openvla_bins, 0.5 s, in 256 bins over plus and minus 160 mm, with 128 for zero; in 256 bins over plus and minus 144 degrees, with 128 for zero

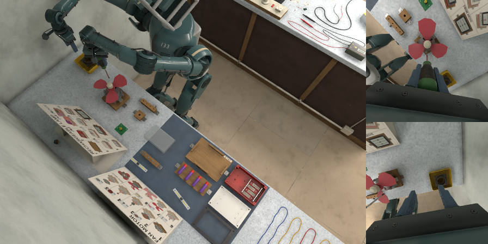R -602 -407 1410, 0 40 91, -76 -59 26, 56. L -419 -304 1348, 1 40 92, -100 -3 2, 29. Base. Camera 1422, 0 -40 -92

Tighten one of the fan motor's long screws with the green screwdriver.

128 128 128 128 128 128 130 131 138 153 128 121 111 2 128 128 128
